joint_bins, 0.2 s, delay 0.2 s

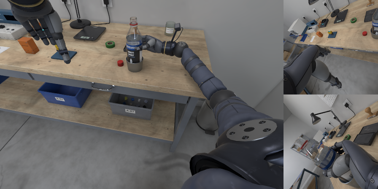R joints 35 47 -11 67 127 -52 14, 660 -358 138, 20 98 0, 98 -20 0, 60, tips 14 7 125, 21 82 126, 4 82 125, -13 82 122, -28 81 109. L joints 114 10 -81 90 77 -97 78, 520 -52 277, 0 0 -100, -100 0 0, 96, tips 15 12 123, 21 -106 124, 4 -106 125, -13 -107 122, -28 -104 102. Torso joints 657. Camera 118 -44 468, 56 -37 -74, -55 -84 0

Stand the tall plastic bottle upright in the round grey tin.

117 134 131 140 137 123 127 121 128 128 128 128 128 128 128 128 128 128 128 128 128 128 128 128 128 128 128 128 128 128 255 128 128 128 128 128 128 128 128 128 128 128 128 128 128 128 128
